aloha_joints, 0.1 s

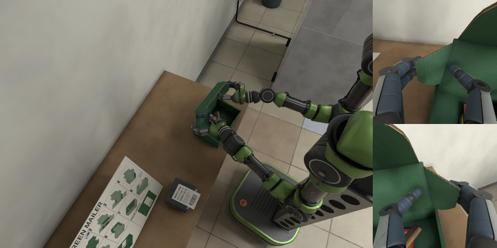R joints -13 -15 109 46 -28 55, 574 -118 976, 93 -13 -34, -14 -99 0, 51, tips 0 -35 145, 12 33 146, -12 34 147. L joints -12 -16 110 46 -28 55, 571 129 975, 93 15 -34, 16 -99 0, 51, tips 0 35 145, 12 -32 147, -12 -34 147. Torso joints 693. Base. Camera 254 632 2043, 29 -38 -88, -81 -58 -1
[-0.202, -0.278, 1.923, 0.810, -0.495, 0.955, 0.40, 0.000, 0.035, 0.145, 0.012, -0.032, 0.147, -0.012, -0.034, 0.147, -0.224, -0.265, 1.911, 0.808, -0.491, 0.952, 0.41, 0.000, -0.035, 0.145, 0.012, 0.033, 0.146, -0.012, 0.034, 0.147, 0.693, 0.000, 0.000, 0.000]

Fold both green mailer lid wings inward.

[-0.133, -0.274, 1.913, 1.002, -0.591, 0.739, 0.33, 0.000, 0.027, 0.144, 0.012, -0.026, 0.145, -0.012, -0.028, 0.145, -0.159, -0.259, 1.902, 0.990, -0.587, 0.751, 0.33, 0.000, -0.026, 0.143, 0.012, 0.027, 0.146, -0.012, 0.027, 0.145, 0.693, 0.000, 0.000, 0.000]
